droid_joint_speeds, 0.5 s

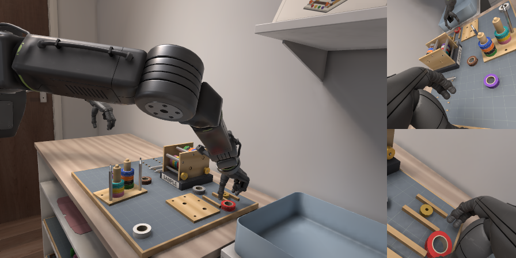R joints 89 56 -120 84 69 -24 52, 597 -326 67, 0 17 -98, 100 -4 -1, 53, tips 12 6 105, 20 72 105, 6 72 105, -8 34 55, -18 33 50. L joints 81 74 -88 122 93 -49 -14, 441 212 191, 0 -1 -100, -53 85 -1, 53, tips 12 -6 104, 20 -72 105, 6 -72 105, -8 -34 56, -18 -33 50. Torso joints 729. Base. Camera 19 -768 401, 67 71 -20, 73 -68 6

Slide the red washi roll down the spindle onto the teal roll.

[0.00, 0.00, 0.00, 0.00, 0.01, 0.00, -0.01, 0.34, 0.000, 0.000, 0.000, 0.000, 0.000, 0.000, 0.000, 0.000, 0.000, 0.000, 0.000, 0.000, 0.000, 0.000, 0.000, 0.00, 0.00, 0.00, 0.00, -0.01, 0.00, 0.00, 0.35, 0.000, 0.000, 0.000, 0.000, 0.000, 0.000, 0.000, 0.000, 0.000, 0.000, 0.000, 0.000, 0.000, 0.000, 0.000, 0.000, 0.000, 0.000, 0.000]
